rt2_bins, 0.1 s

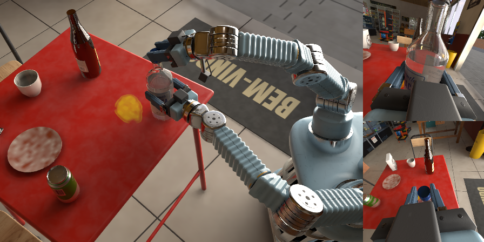R 678 -125 277, 77 -45 -46, -50 -86 1, 34. L 684 -132 118, 68 -73 0, -73 -68 1, 81. Camera 608 662 1000, 1 -60 -80, -100 5 -5

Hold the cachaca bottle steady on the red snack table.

0 128 128 128 128 128 128 120 128 128 128 128 128 128 63
